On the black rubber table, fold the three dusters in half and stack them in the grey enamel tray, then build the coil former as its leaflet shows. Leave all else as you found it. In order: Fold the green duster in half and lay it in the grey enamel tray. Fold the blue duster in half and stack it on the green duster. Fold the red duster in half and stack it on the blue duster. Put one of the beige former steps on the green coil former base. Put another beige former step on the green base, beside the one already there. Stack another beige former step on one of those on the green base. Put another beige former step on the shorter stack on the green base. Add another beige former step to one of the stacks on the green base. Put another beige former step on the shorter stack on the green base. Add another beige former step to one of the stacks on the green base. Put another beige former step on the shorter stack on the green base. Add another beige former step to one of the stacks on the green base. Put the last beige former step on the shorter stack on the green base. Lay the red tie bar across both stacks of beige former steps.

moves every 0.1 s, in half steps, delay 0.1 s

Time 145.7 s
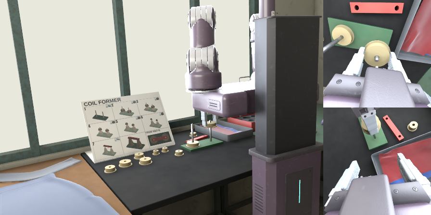C511 R588583612436574479469500595092e625471619 L555593598500600500587500549057e548474565

L501510498
L499510498
L499510498
L499510498
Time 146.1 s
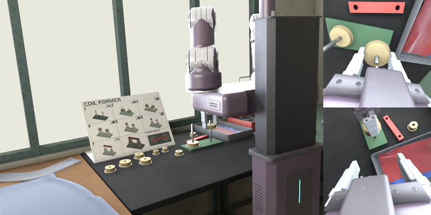C511 R588583612436574479469500595092e625471619 L555595598500600500587500549057e549476566

L499508498
L499508498
L501510498
L501510498
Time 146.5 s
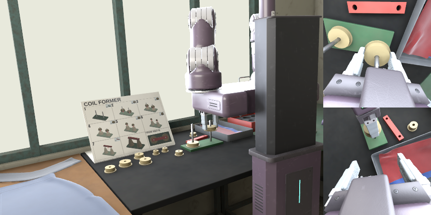C511 R588583612436574479469500595092e625471619 L555598598500600500587500549057e549478567

L499508498
L499508498
L499510498
L499510498
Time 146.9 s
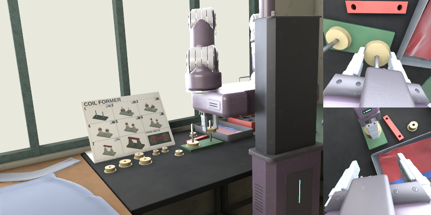C511 R588583612436574479469500595092e625471619 L555600598500600500587500549057e549480568

L499510498
L501510498
L501510498
L499508498
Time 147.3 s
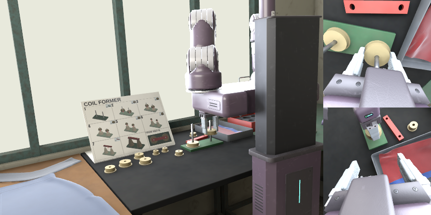C511 R588583612436574479469500595092e625471619 L555603598500600500587500549057e549482569

L499508498
L499508498
L501510498
L499508498
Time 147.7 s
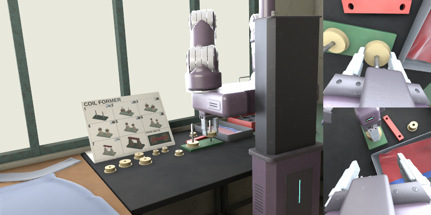C511 R588583612436574479469500595092e625471619 L555605598500600500587500549057e549484570

hold
hold
hold
L501498498500500500510
L501498498500500500517
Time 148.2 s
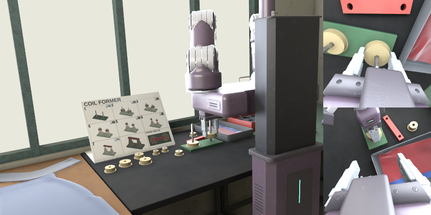C511 R588583612436574479469500595092e625471619 L555606598500600500587500549057e549484570

hold
L499498498
L499496498
L499494498
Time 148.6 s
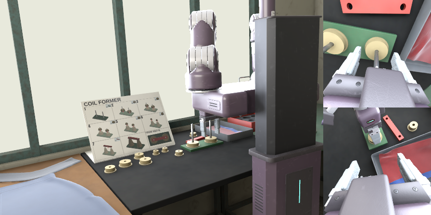C511 R588583612436574479469500595092e625471619 L555606598500600500587500549074e549484570

L499494498
hold
hold
hold
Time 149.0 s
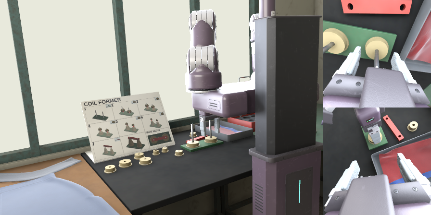C511 R588583612436574479469500595092e625471619 L555605598500600500587500549074e549484570

L499482498
L499464496
L499440498
L499424496
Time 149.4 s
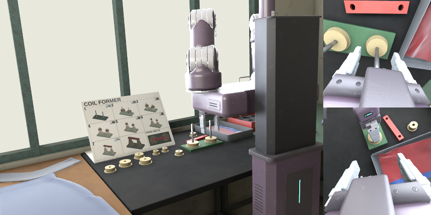C511 R588583612436574479469500595092e625471619 L555598597500600500587500549074e549478567

L499420498
L495430495498500501494
L473446478
L449460460498500501494
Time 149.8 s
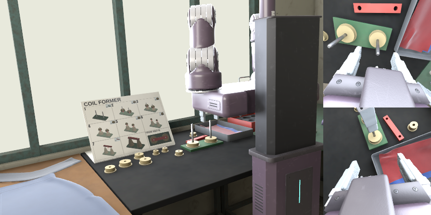C511 R588583612436574479469500595092e625471619 L553584596500600500587500549068e547467561

L431476449500500500500
L426490446
L424498445
L424500445
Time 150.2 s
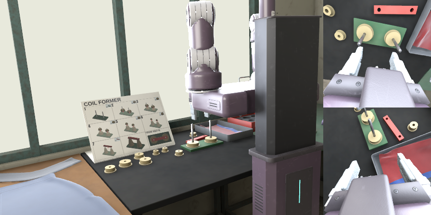C511 R588582612436574479469500595092e625471619 L539581586501600500587499549066e538461554

L422500446
L422500446e458494473
L424502447e458496471
L424502447e458496473
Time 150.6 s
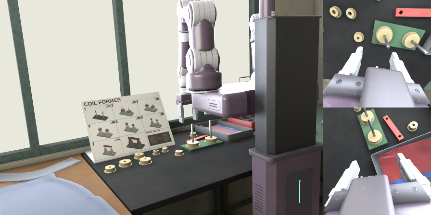C511 R588583612436574479469500595092e625471619 L523581575501600500587499548066e529459548

L420504446e456498479
L418506445499500504500e452500480
L416512445e450506479
L416516445e447512481
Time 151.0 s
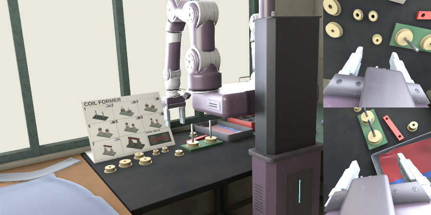C511 R588583612436574479469500595092e625471619 L505583563501600501587499548066e518459544

Re499500502 L416522445e443520480
L415526447e441524481
Re499500502 L421530450e443530482
L428534453
